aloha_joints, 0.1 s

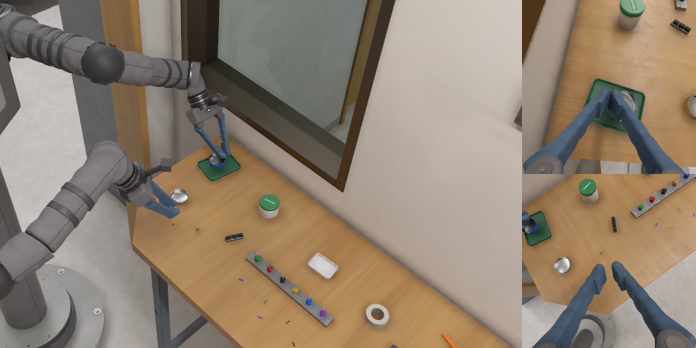R joints 76 35 -72 109 -146 92 12, 596 -56 158, 46 29 -84, 53 -85 0, 11. L joints 104 -24 130 98 99 81 -143, 650 271 47, 53 -34 -78, -54 -84 0, 0. Camera 935 -990 1386, -9 67 -74, 97 22 8
[1.813, -0.412, 2.273, 1.708, 1.723, 1.416, -2.503, 0.00, 1.321, 0.612, -1.256, 1.910, -2.550, 1.606, 0.215, 0.09]

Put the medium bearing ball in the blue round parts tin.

[1.811, -0.411, 2.273, 1.705, 1.725, 1.414, -2.502, 0.00, 1.321, 0.612, -1.256, 1.909, -2.549, 1.606, 0.214, 0.09]
